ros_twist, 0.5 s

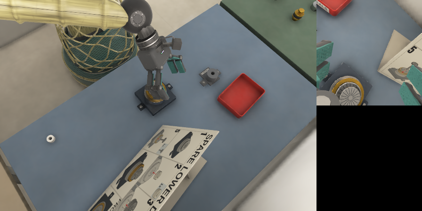R 849 -28 148, 61 14 -78, 46 -86 20, 112. Camera 1093 -262 776, -30 24 -92, 55 84 4

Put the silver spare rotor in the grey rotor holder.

twist: {linear: {x: -0.038, y: -0.042, z: -0.005}, angular: {x: 0.22, y: 0.36, z: -0.45}}
gripper: {position: 0.112}
